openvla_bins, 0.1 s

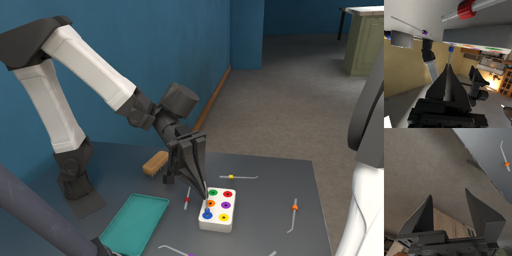R 341 127 393, 7 90 43, -62 -30 72, 75. L 24 133 542, 50 63 -59, 86 -28 43, 3. Camera 438, -6 -89 -45

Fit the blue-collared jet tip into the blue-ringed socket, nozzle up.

128 128 128 128 128 128 255 129 128 129 129 127 127 128
